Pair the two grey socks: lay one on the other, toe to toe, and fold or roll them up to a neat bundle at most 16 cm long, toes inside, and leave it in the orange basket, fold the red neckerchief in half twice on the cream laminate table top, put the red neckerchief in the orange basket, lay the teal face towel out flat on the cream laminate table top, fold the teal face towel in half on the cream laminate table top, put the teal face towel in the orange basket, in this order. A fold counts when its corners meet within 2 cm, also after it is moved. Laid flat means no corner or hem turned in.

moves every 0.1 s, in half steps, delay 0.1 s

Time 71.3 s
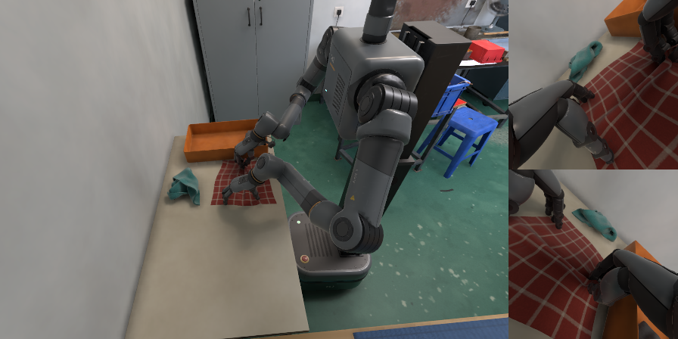C546 R481692445498600499402498481000t517546620i524558625m506556625r487550621e557642525 L479693401498600500600502491096t517514622i529396624m506392624r482393621e552630322

L501486497m500502501
L500486500t500501499m500499500
L500490500t500501500
hold
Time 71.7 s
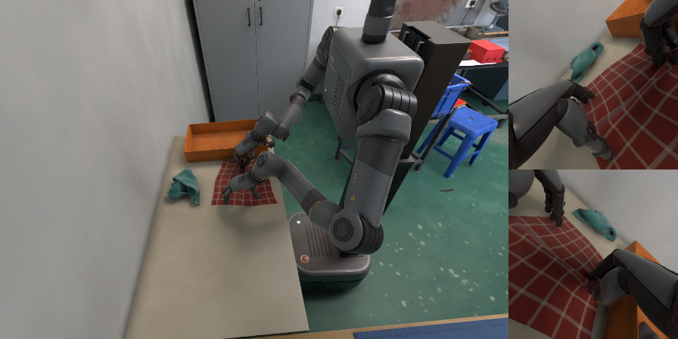C546 R481692445499600499402498481000t517546620i524558625m506556625r487550621e557642525 L480691400499600500600501491096t517511622i529396624m506395625r482393621e552629321

L500498500t500501500m500499500
hold
hold
L500492500499500498500t500497501i500503501m500503500r500503500
L503482501t500492502i499508501m500509500r501508500
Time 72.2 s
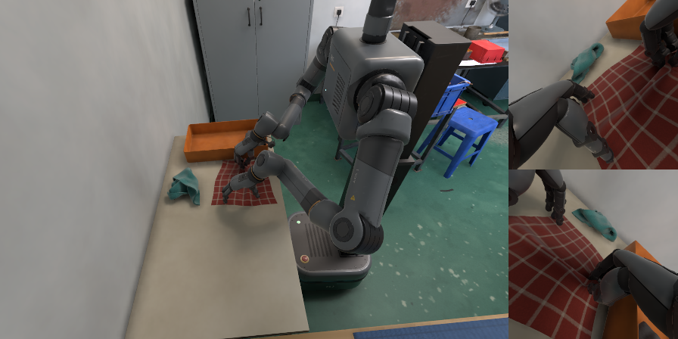C546 R481692445499600499402498481000t517546620i524558625m506556625r487550621e557642525 L480690400499600500600501491096t517513622i529396624m506393625r482393621e552629321

Lt500489502i499511501m500512500r501511500
L500496500t500489501i499510500m500512500r501511500
Lt500488500m500512500r501511500
Lt500490499i500505498m500512500r501511500
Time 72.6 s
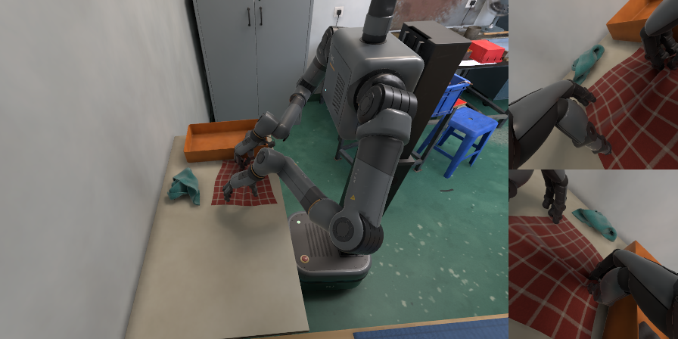C546 R481692445499600499402498481000t517546620i524558625m506556625r487550621e557642525 L480687400499600500600501491080t517502624i528408626m506405625r483404621e552628321

Lt499490500i499508499m500512500r501511500
Lt499488500i499510500m500512500r501511500
Lt500489500i499511500m500505500r501510500
Lt500497500i500505500m500505500r500505500
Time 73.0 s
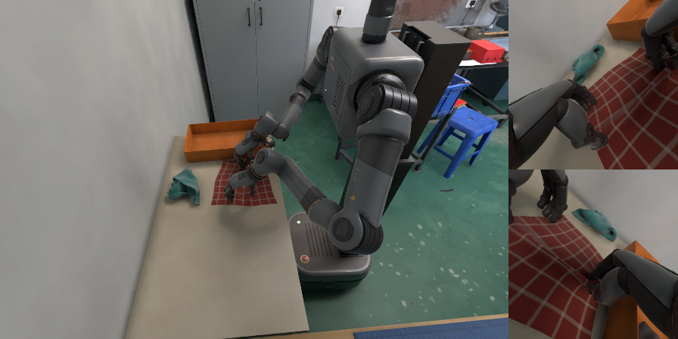C546 R481692445499600499402498481000t517546620i524558625m506556625r487550621e557642525 L480687400499600500600500491056t517490624i527416625m506419625r484418621e551628321

Lt500498500i500505500r500503500
Li500501500m500501500
Lt501491499i500506499m500502499
Lt500498500i500501500m500501500
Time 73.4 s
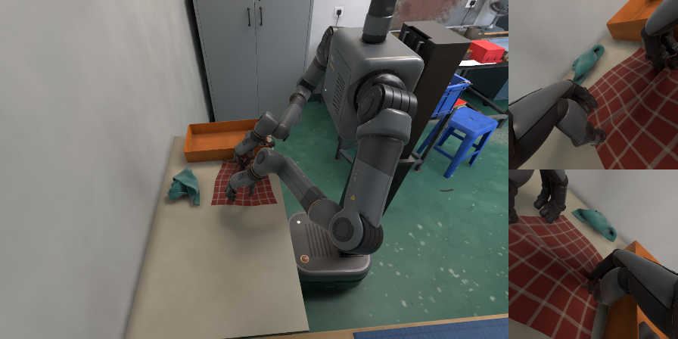C546 R481692445499600499402498481000t517546620i524558625m506556625r487550621e557642525 L480687400499600500600500491044t517485624i526423625m506424625r485423621e551628321

hold
hold
L500510500
L502522499501500502500
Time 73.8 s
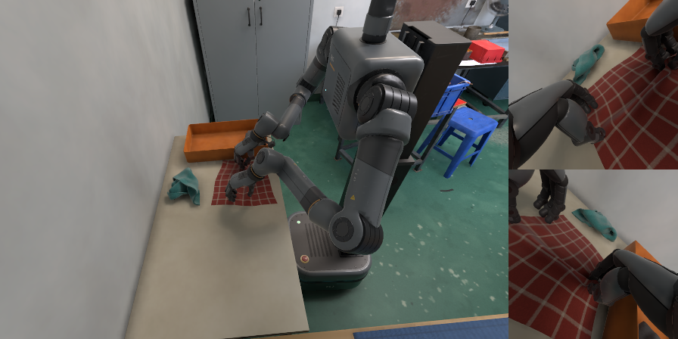C546 R481692445499600499402498481000t517546620i524558625m506556625r487550621e557642525 L480687400499600500600500491041t517482624i526425625m506424625r485424621e552628321

L502524499
L500520500
L501514502
L501510502
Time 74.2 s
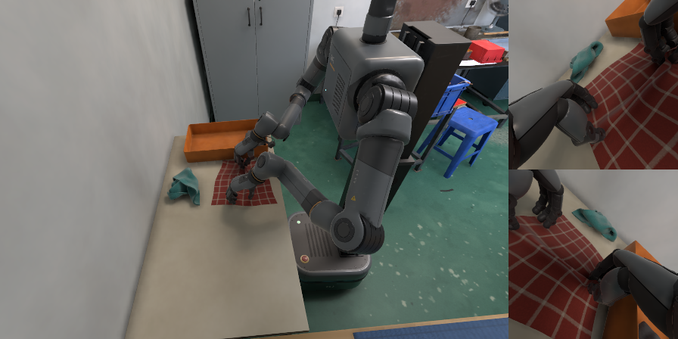C546 R481692445499600499402498481000t517546620i524558625m506556625r487550621e557642525 L480692400499600500600501491041t517482624i526425625m506424625r485424621e553629322

L500510500
hold
hold
Lt502500500
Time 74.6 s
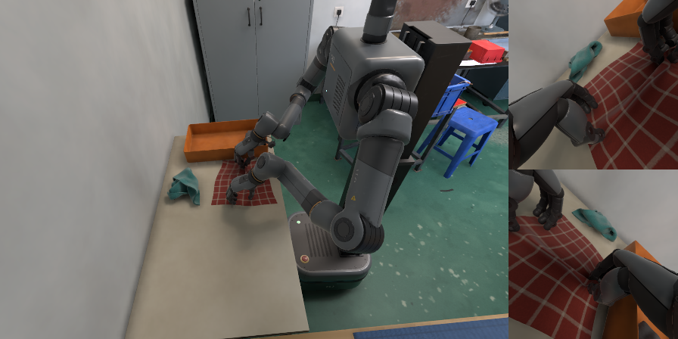C546 R481692445498600499402498481000t517546620i524558625m506556625r487550621e557642525 L480692401499600500600501491041t516483624i526425625m506425625r485424621e553630322

L501508497
L501508497501500497500
Lt502499500i500499500m500499500
hold
hold
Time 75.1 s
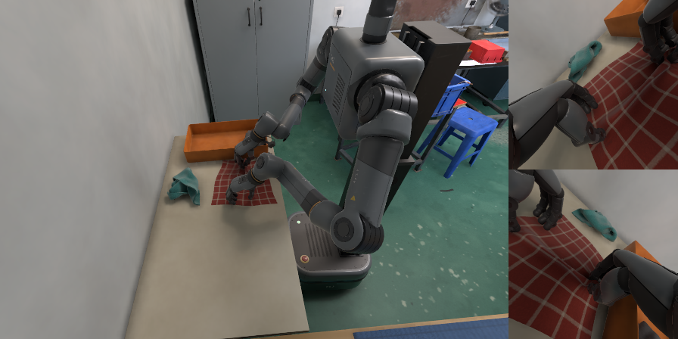C546 R481692445498600499402498481000t517546620i524558625m506556625r487550621e557642525 L480692401500600501600500491041t517483624i526425625m506425624r485424621e553630322

Lt500496500i500504500m500504500r500505500
L502506499t500495500
L503508498i500505500m500505500r501506500
L506508498t500496500i500505500m500504500r501506500
Lt500496500i500505500m500504500r501506500
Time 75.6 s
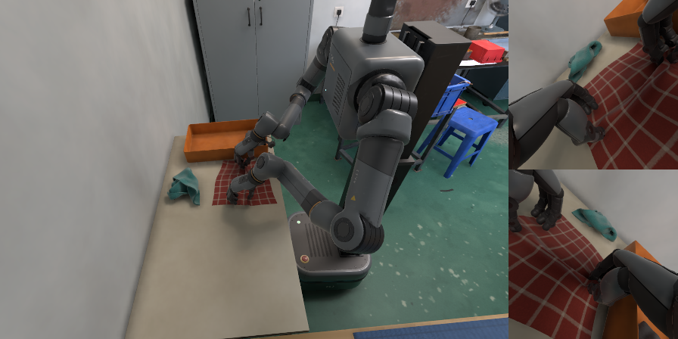C546 R481692445499600499402498481000t517546620i524558625m506556625r487550621e557642525 L480692401500600501600501491035t517480624i526428625m506428624r485429621e553630322

L505508497t500496500i500505500m500504500r501506500
Lt500496500i500505500m500504500r501506500
L503508498t500496500i500505500m500504500r501506500
L503508498t500495500i500505500m500504500r501506499
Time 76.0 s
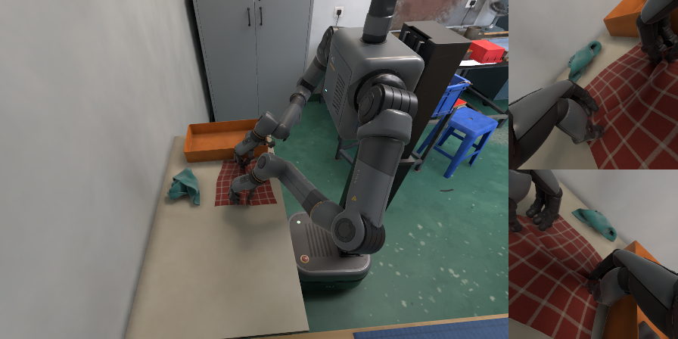C546 R481692445498600499402498481000t517546620i524558625m506556625r487550621e557642525 L481692401500600501600500491027t517476624i525433625m506433624r486436621e553630322

L506508498t500495500i500505500m500504500r501506499
Lt500494500i500505500m500504500r501506500
L503508498t500494500i500505500m500504500
L503508498t500494500i500505500m500504500r500505500
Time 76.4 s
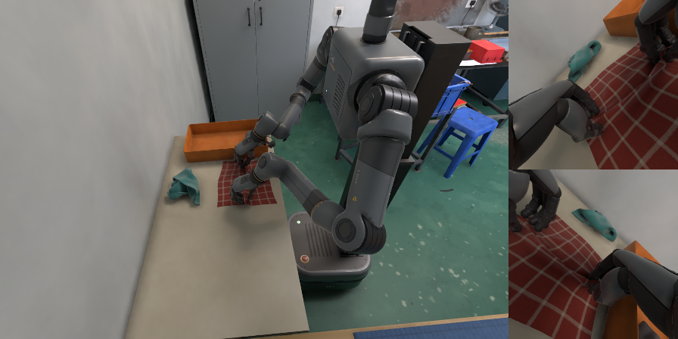C546 R481692445498600499402498481000t517546620i524558625m506556625r487550621e557642525 L482692401500600501600500491019t516473624i525438625m506437624r486442621e554630322

L503508498t501493500i500505500m500505500r501506500
Lt501493499i499505500m500505500r501506500
L501508497t501492499i499506500m500505500r500505500
Lt501491499i499506500m500505500
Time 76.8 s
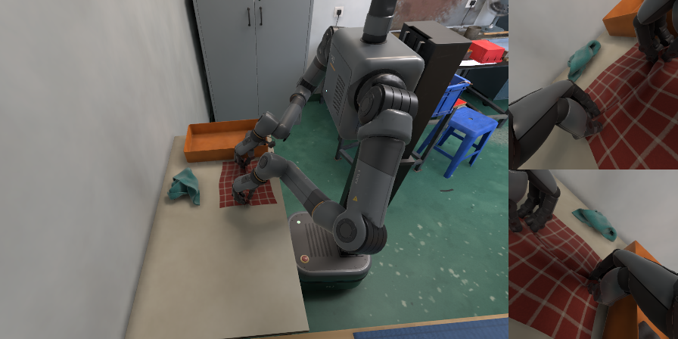C546 R481692445498600499402498481000t517546620i524558625m506556625r487550621e557642525 L483692401500600501600500491008t516469624i524445625m506443624r487450621e554630321

Lt500494500i499506499m500505500
Lt500494500m500505500
Lt500499499i500503499m500506500
Lt501486496i499509497m500504498
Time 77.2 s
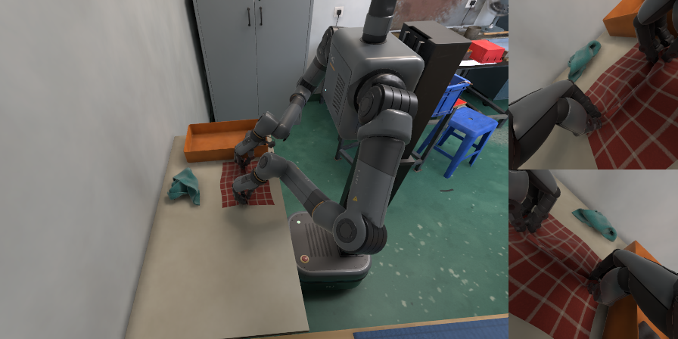C546 R481692445499600499402498481000t517546620i524558625m506556625r487550621e557642525 L482692401500600501600500491000t517464625i524448625m506448625r487453621e554630321

Lt503473489i499517493m500507496
Lt505461482i498523489m500509494
Lt505462481
hold
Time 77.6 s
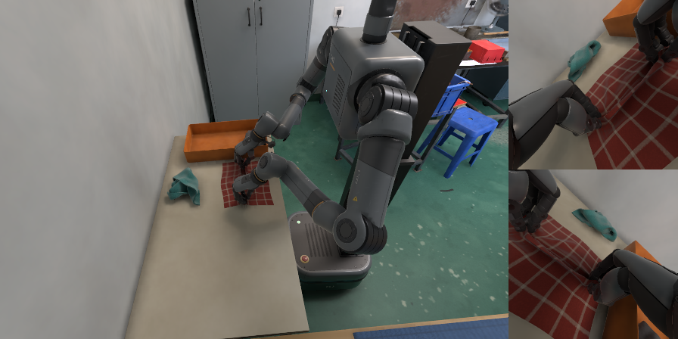C546 R481692445498600499402498481000t517546620i524558625m506556625r487550621e557642525 L482692401500600501600500491000t516463624i524449625m506450625r487453621e554630321

hold
L501506497
hold
L501504497
hold
L499504498
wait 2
R500492500 L499494498
R500482500 L500484500
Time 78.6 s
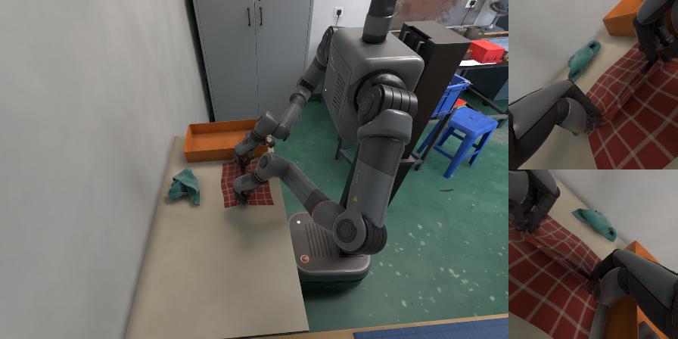C546 R481692445499600499402498481000t517546620i524558625m506556625r487550621e557642525 L482692401500600501600500491000t516462624i524449625m506450625r487453621e554630321

R499476498 L500476500
R499474498 L501474502
R501476497 L501476502
R501480497 L498480501
